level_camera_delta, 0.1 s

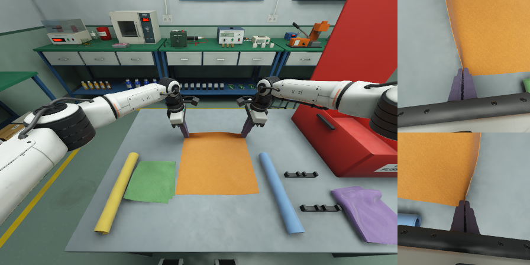R 223 472 459, -9 99 5, 1 -5 100, 2. L -61 474 459, 17 98 5, 0 5 -100, 2. Base. Head 0 45. Camera 1304, 0 71 71, 100 0 0

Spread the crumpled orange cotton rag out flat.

R500507508505501500498 L500507508505499499501 B500500500
